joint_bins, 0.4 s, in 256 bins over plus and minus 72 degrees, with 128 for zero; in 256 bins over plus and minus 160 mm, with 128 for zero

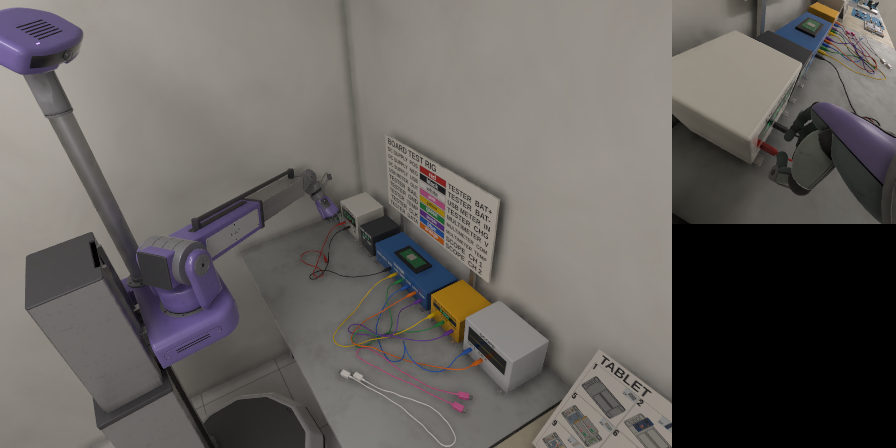R joints -36 77 289 -31 -82 142, 734 367 63, 34 18 -92, -4 -98 -20, 4, tips 17 31 104, 18 65 105, 6 36 86, -8 31 78, -18 32 69. Torso joints 697. Base. Camera 27 -977 1098, 38 73 -57, 84 -53 -12

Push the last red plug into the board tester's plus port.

130 125 67 126 156 83 11 128 128 128 128 128 128 128 128 128 128 128 128 128 128 128 128 128 128 128
